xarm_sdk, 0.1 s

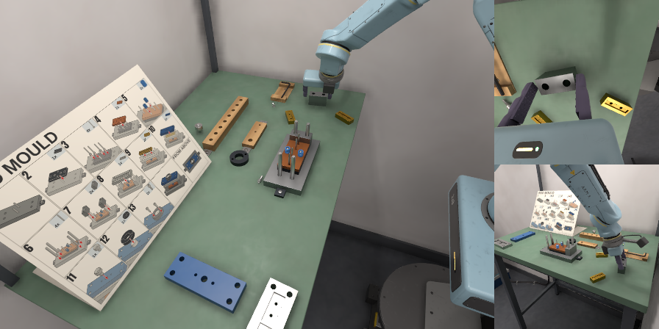R 568 -259 38, 5 -34 -94, -99 -14 0, 65. Camera 440 576 570, 33 -62 -71, -91 -41 -6
arm.set_servo_cartesian([568.4, -259.2, 38.3, -179.8, -19.8, -81.9])
arm.set_gripper_position(766)

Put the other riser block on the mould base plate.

arm.set_servo_cartesian([570.0, -259.8, 37.7, -179.7, -19.8, -81.9])
